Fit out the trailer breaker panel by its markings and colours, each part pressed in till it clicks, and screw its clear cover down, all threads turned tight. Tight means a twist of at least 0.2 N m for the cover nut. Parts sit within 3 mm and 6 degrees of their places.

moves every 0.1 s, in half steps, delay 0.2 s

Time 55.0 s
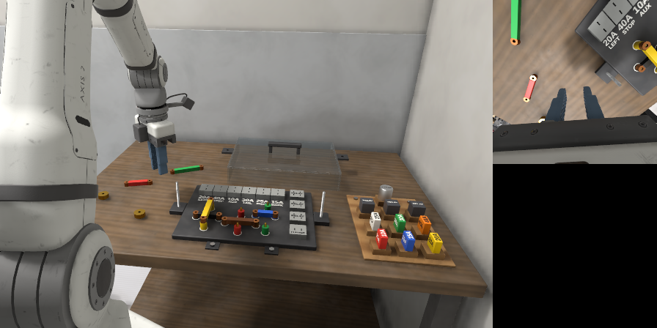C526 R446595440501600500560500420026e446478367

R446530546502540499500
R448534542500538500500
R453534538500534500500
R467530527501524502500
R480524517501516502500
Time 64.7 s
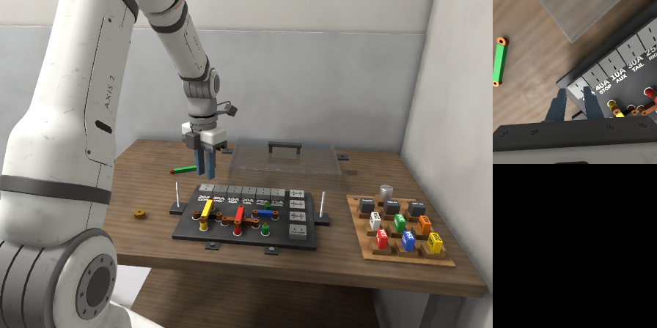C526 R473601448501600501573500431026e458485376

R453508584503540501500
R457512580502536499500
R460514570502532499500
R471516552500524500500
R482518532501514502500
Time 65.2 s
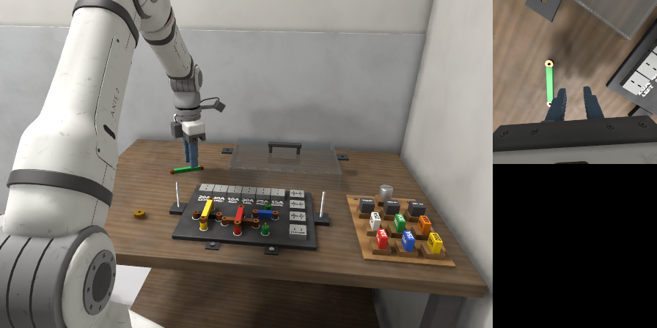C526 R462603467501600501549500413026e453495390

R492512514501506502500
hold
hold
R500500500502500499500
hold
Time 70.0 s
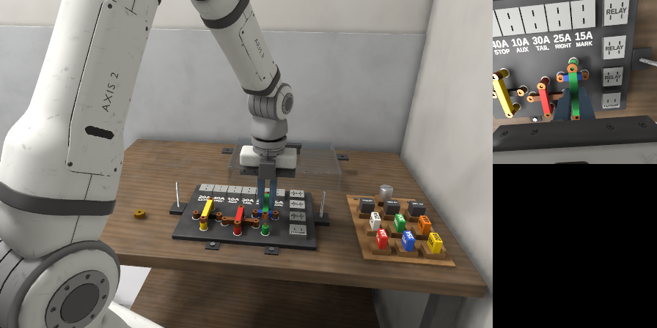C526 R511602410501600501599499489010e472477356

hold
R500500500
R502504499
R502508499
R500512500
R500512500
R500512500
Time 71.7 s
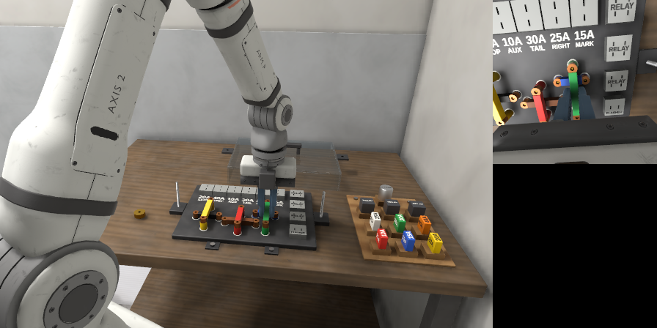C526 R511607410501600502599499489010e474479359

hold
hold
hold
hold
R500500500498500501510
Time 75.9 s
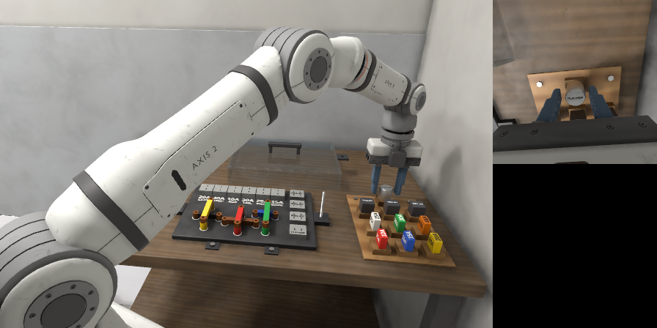C526 R585606433501600500599499488043e515521377

hold
R502498499500500500460
R502500499500500500460
R499500498500500500460
R499500498500500500467
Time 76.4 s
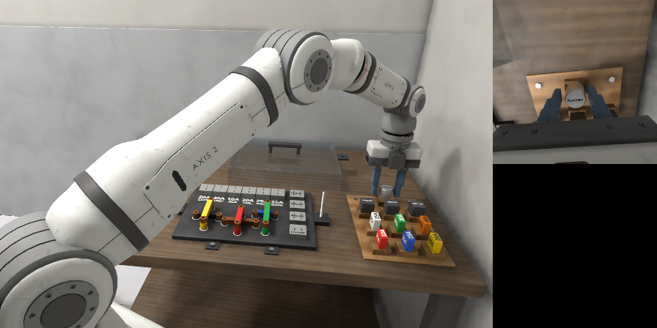C526 R585607433501600500599499488037e515521377

hold
hold
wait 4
R500480500
R497460499501500502500
R482446490
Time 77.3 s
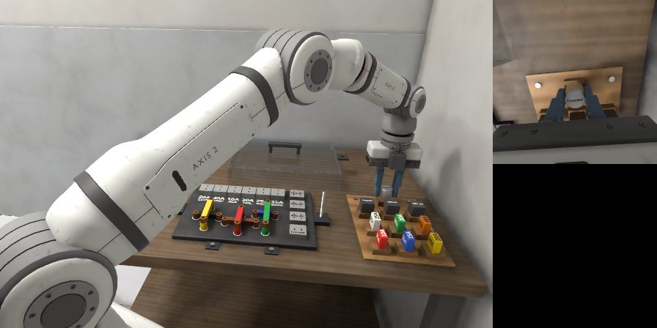C526 R585607433501600500599499488029e515521377

R463446478
R439446464
R421450454
R411458448
R407468446
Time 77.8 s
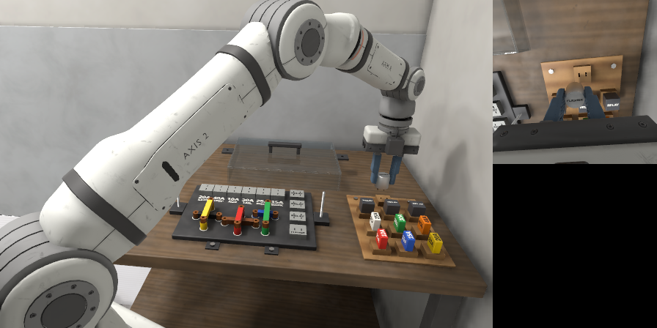C526 R578595429500600501599500488029e509509372

R406480444
R405490443
R405500443
R403510444
R406524444
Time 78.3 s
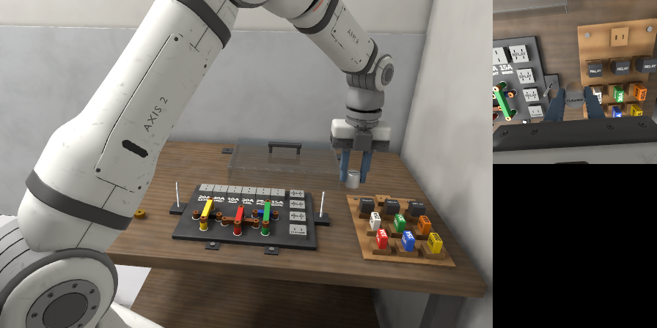C526 R555588416501600501599499488029e492488361

R411534448
R423540453
R435542462
R458536476
R478526487
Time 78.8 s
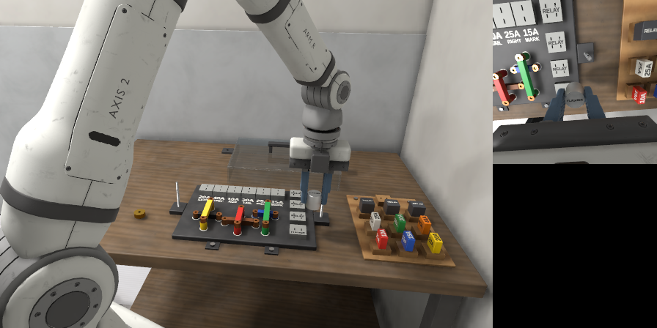C526 R533595402501600501599500488029e480478352

R492514495
hold
hold
hold
R502502499
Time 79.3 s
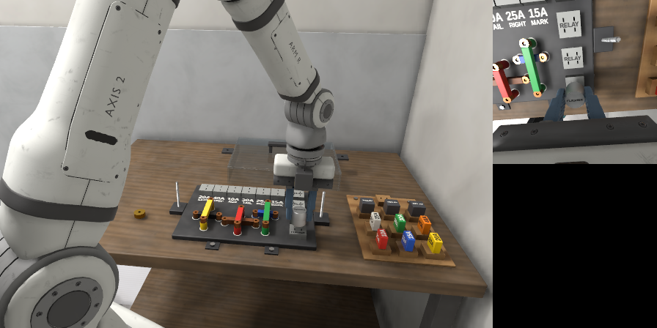C526 R527601399500600500599500488029e479478352

R500504500
R500508500
R500510500
R500512500
R500512500
R500512500
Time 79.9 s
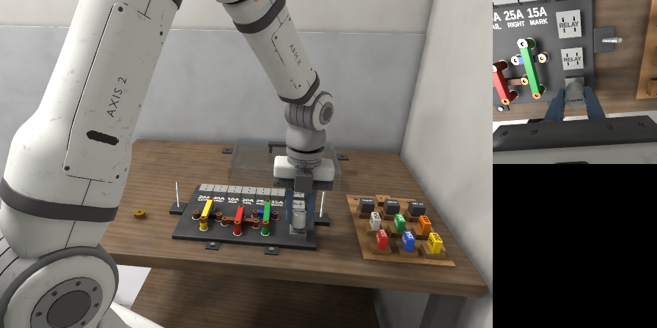C526 R527602399500600500599500488029e479478352

R500512500
R500512500
R500512500
R500516500
R500520500
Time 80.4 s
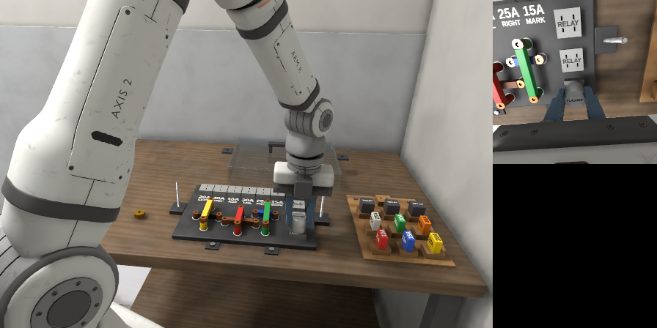C526 R527605399500600500599500488029e481479354

R500524500500500500500
R500530500
R499534498
R499538498
R499540498
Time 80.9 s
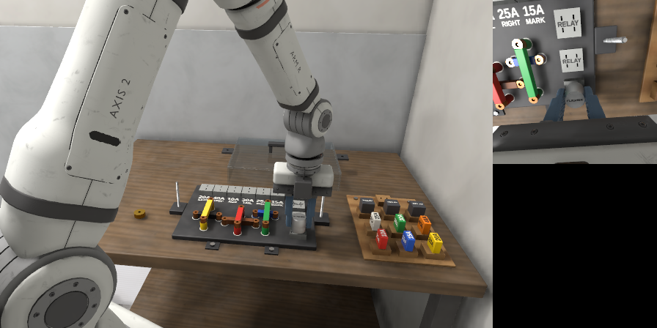C526 R527605399501600501599499488029e481479354

R501500502
R500498500
hold
hold
hold
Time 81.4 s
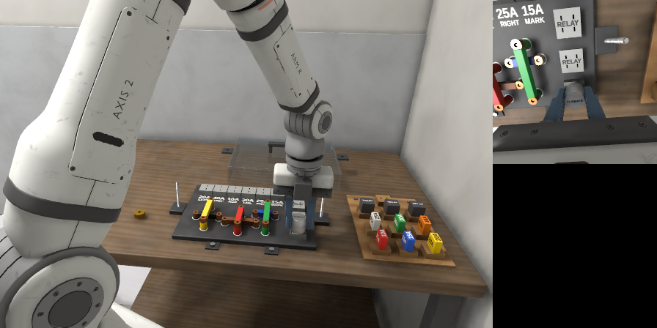C526 R527606399501600501599499488029e481479354

hold
R500498500500500500511
R499498498
R499498498
hold
R500490500
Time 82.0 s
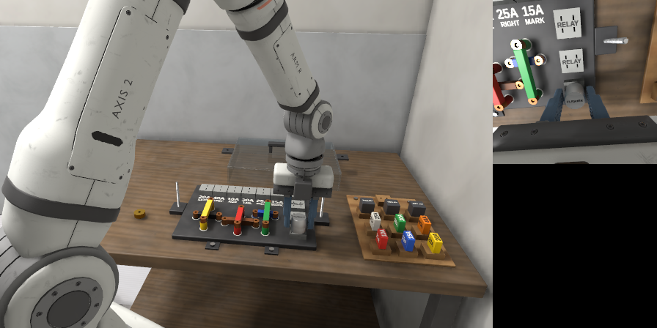C526 R527606399501600501599499488040e481479354

R500468500
R502452499
R507454500
R525468506498500501500
R556480516
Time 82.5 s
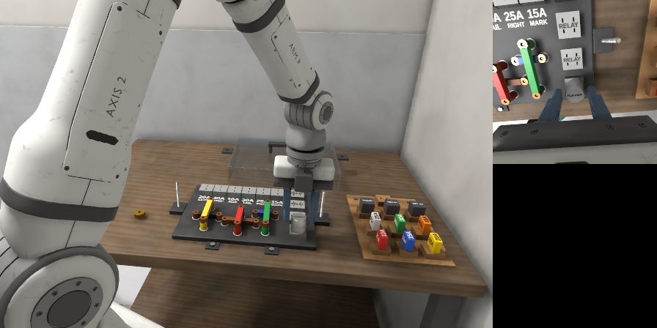C526 R527600399501600501599499488040e478477351

R588488522
R607494527
R615498529
R616502531
R618504530
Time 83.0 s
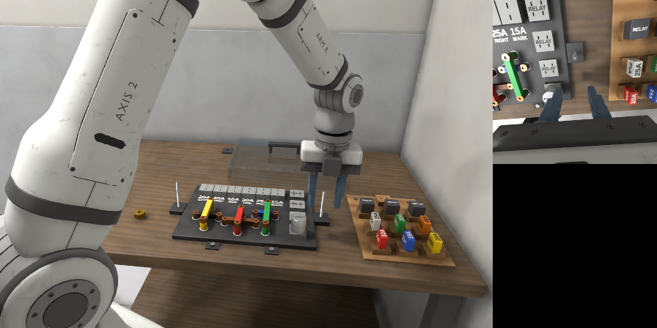C526 R543595403500600500599500488040e486481354

R617506528
R617506528
R616506531
R613508530
R604512526
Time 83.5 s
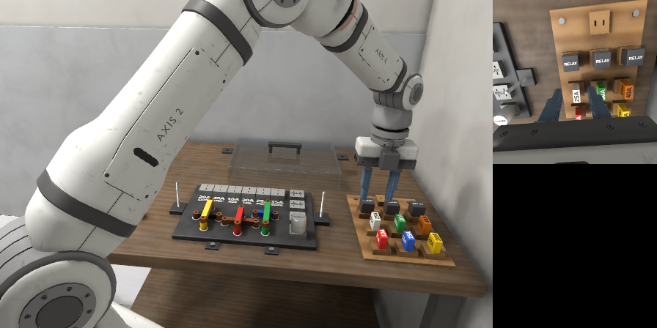C526 R572596410500600500599500488040e504496362

R588516522
R558516514
R531514509
hold
R503502501
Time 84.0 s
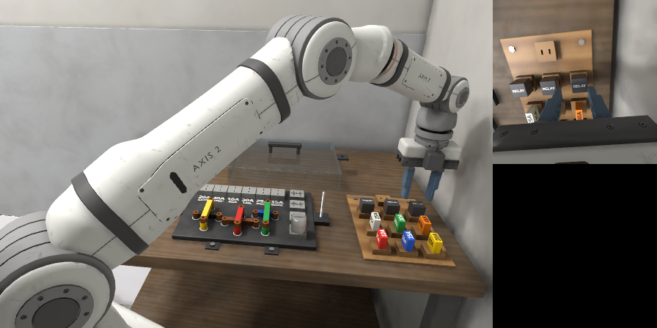C526 R595599416500600500599500488040e519518367

hold
hold
R500510500
R500522500
R499532498
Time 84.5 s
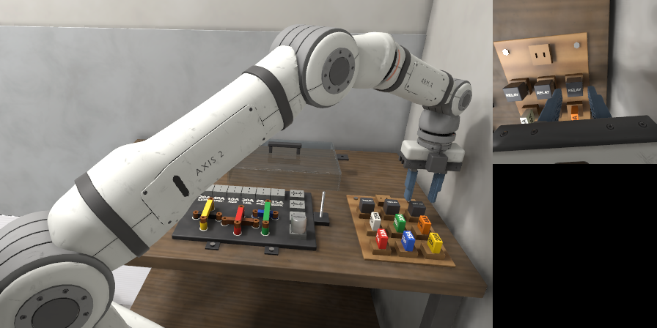C526 R597600416500600500599500488040e520519368

R499532498
R499526498
R500516500
hold
hold
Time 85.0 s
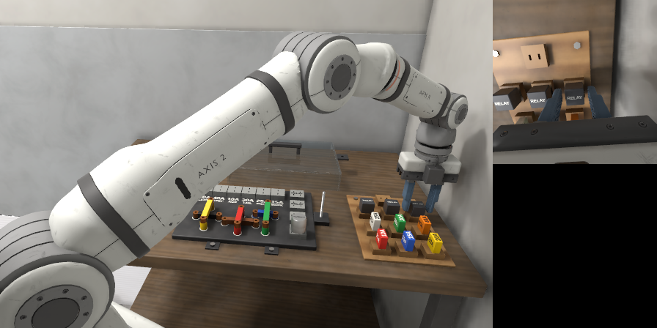C526 R597607416500600500599500488040e521521368

R500498500500498500460
hold
hold
hold
hold
hold
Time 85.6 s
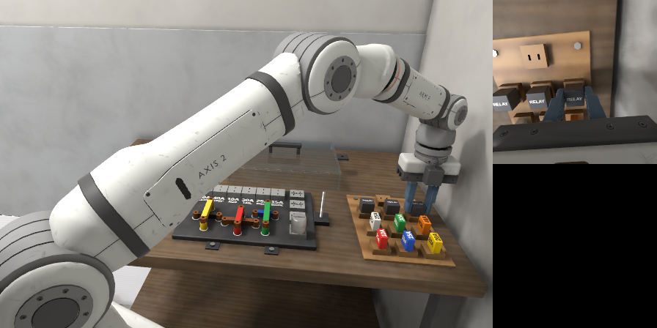C526 R597607416500600500599500489027e522522368

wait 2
R500480500
R498460501502500499500
R490448499
R477454497
R449460496
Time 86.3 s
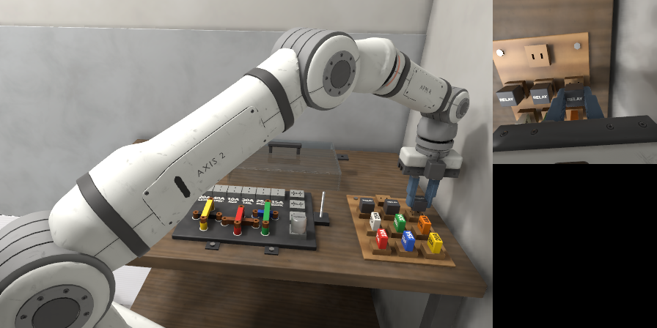C526 R597602416501600501599499489026e521520368

R420464494
R400468492
R394472491
R393476492
R393476492
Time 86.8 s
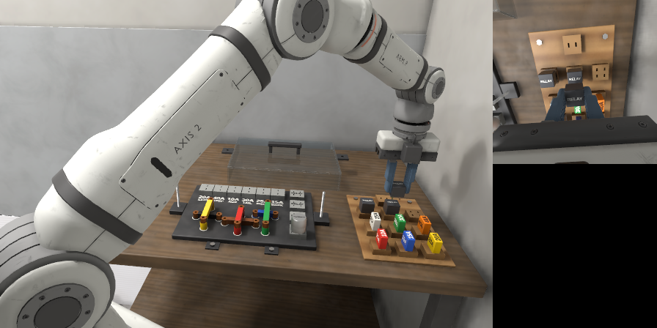C526 R580593415501600501599499489026e510504365

R392478490
R392480490
R392484490
R393490492
R395510493
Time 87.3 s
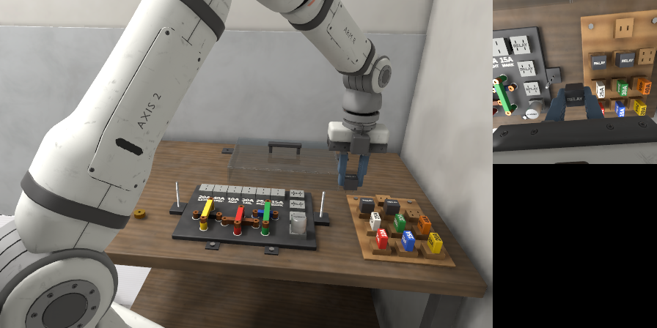C526 R553588413501600501599499489026e492487359

R404530492
R429552494
R456562496
R478556499
R491538501
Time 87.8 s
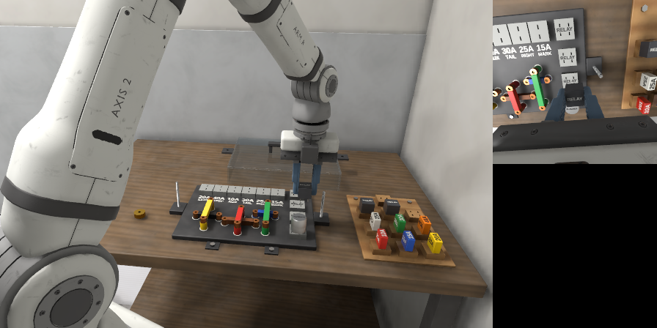C526 R530595411501600501599499489026e479479356

R500516500
R502504499
hold
hold
R500502500
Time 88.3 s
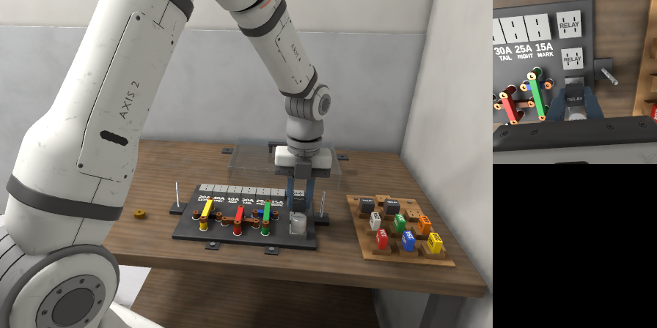C526 R528601411501600501599500489026e481481359

R502506499
R502508499
R502510499
R500512500
R500512500
R503512501
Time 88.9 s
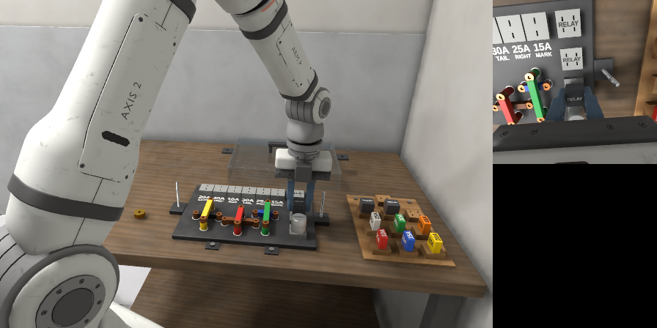C526 R529603411500600501599500489026e482482359

R503514501
R502516499
R502520499
R502524499
R502526499
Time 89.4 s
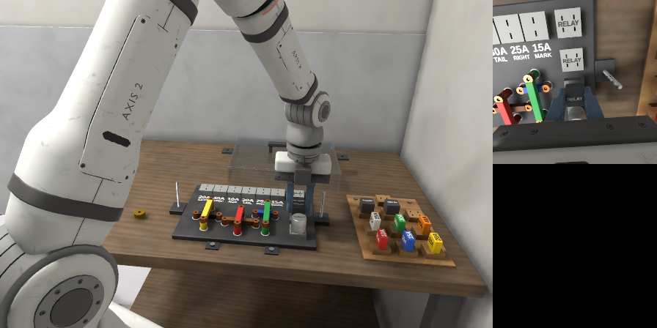C526 R529605411500600501599500488026e483483360

R502530499
R502532499
R502534499
R502538499
R504502502
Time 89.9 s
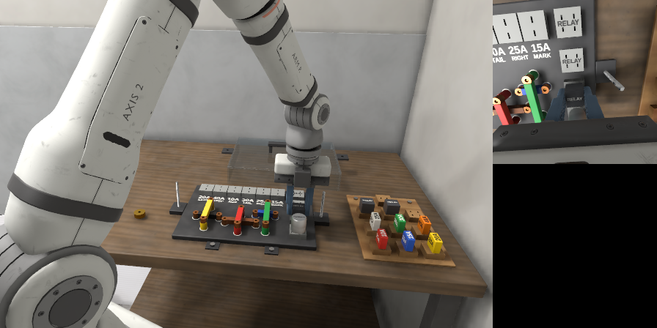C526 R529606411500600501599500488026e483483361

R503502501
R503502501500500500500
hold
hold
hold
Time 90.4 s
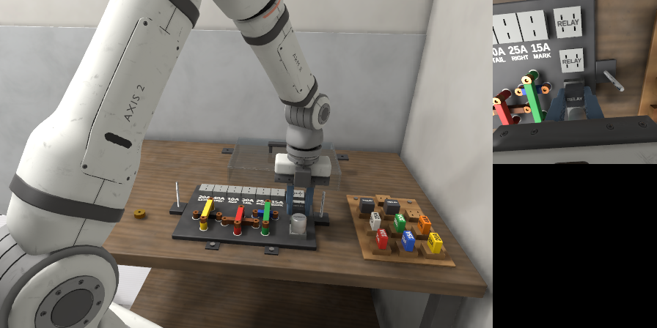C526 R529606411500600501599500488026e483483361

R500500500
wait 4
R500500500500500500510
hold
hold
hold
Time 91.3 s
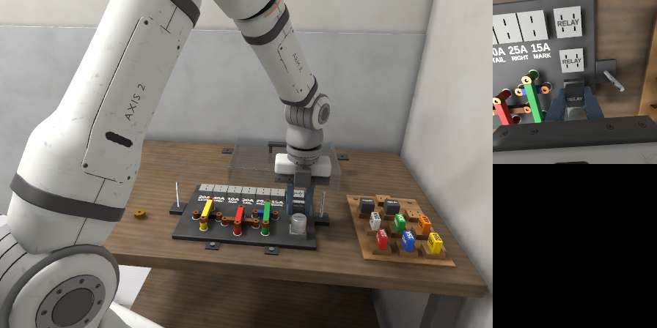C526 R529606411500600501599500488029e483483361

R500490500
R502470499
R502458499
R502458499499500498500
R504462500
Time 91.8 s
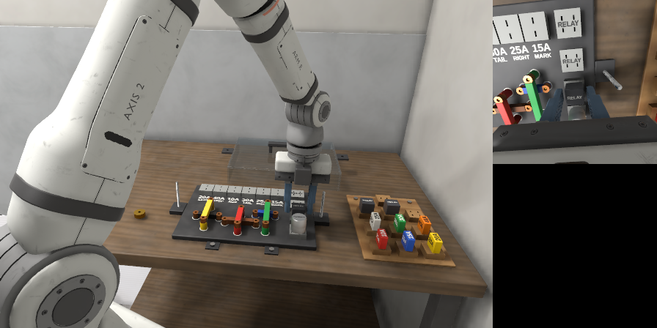C526 R529604411500600500599500488036e482482360

R513460502
R535464505500500500504
R566476509
R592492513
R605500512
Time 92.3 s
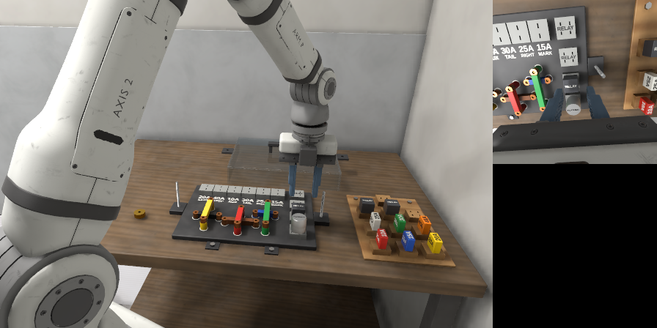C526 R532593411501600500599499488036e480480356

R608506513
R610510513
R609514514
R608516513
R600520512
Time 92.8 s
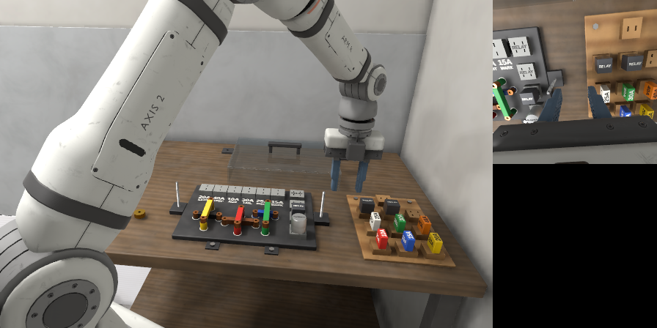C526 R557593415500600500599500489040e495490362

R591524511
R568526508
R543522505
R520514502
R507506500
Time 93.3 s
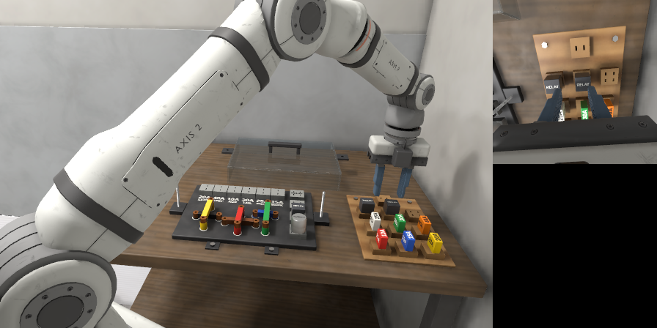C526 R581598418500600500599500489040e510506367

hold
hold
hold
R498510501
R498522501
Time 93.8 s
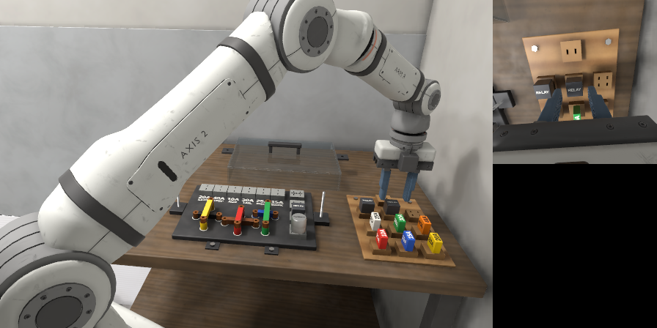C526 R583600418501600500599499489040e512508367

R498530501
R501530502
R500522500
R500514500
hold
